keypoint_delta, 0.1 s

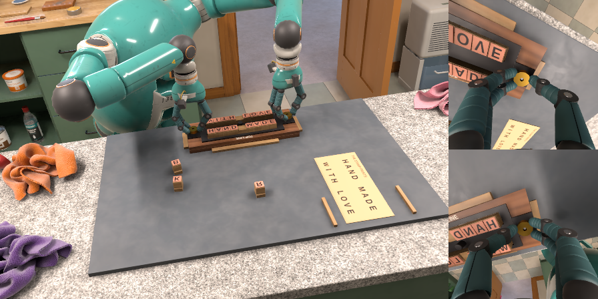R -147 683 1038, 0 100 -1, -99 0 12, 19, tips 0 -18 146, 12 17 147, -12 20 146. L 124 685 1080, 0 100 -1, 88 0 48, 18, tips 0 18 145, 12 -18 147, -12 -17 146. Base. Camera 1605, -5 60 80, 100 9 0

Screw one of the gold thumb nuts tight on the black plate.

R500500500480500491520500509t500505498i500496498m500497499 L500500500489500482511500518t500491497i500510497m500508497 B500500500
